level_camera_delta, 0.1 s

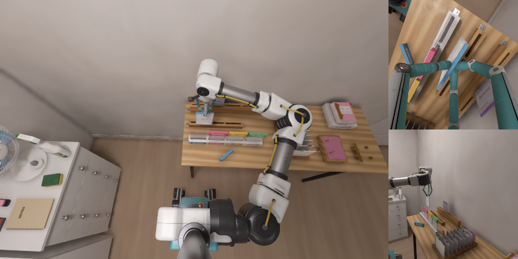R 54 791 470, 0 100 -4, 4 4 100, 1, tips 0 -9 198, 3 4 198, -5 4 198. Base. Camera 1062, 0 91 42, 100 0 0

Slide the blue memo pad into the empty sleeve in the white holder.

R472503476499500501513t500517493i480487490m518488491 B500500500
